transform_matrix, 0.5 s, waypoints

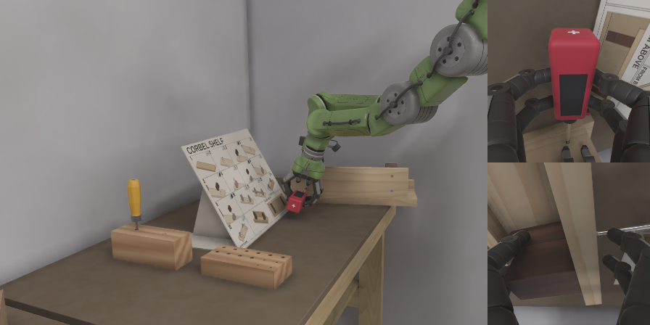R 642 -287 87, 19 -2 -98, -2 100 -2, 89, tips 18 -52 147, 18 52 147, -18 52 147, -18 -64 144. L 607 -100 56, 35 -12 -93, 93 18 33, 34, tips 19 28 142, 18 -22 141, -18 -22 140, -18 28 143. Base. Camera 103 1188 420, 47 -87 -17, -88 -47 -4
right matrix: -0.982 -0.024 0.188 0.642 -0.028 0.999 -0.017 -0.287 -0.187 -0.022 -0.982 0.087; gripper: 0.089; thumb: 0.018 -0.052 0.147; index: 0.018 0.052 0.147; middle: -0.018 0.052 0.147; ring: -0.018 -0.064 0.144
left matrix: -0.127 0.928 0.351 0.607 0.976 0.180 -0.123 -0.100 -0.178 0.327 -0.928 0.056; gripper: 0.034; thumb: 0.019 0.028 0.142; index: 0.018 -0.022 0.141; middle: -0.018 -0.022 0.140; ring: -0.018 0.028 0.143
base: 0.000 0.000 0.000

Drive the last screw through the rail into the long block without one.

right matrix: -0.984 -0.030 0.173 0.637 -0.030 1.000 0.001 -0.275 -0.173 -0.005 -0.985 0.078; gripper: 0.088; index: 0.018 0.053 0.147; ring: -0.018 -0.011 0.141
left matrix: -0.116 0.922 0.370 0.611 0.976 0.175 -0.129 -0.115 -0.184 0.346 -0.920 0.062; gripper: 0.019; thumb: 0.018 -0.025 0.108; index: 0.018 0.037 0.090; middle: -0.018 0.036 0.094; ring: -0.018 -0.038 0.085
base: 0.000 0.000 -0.001
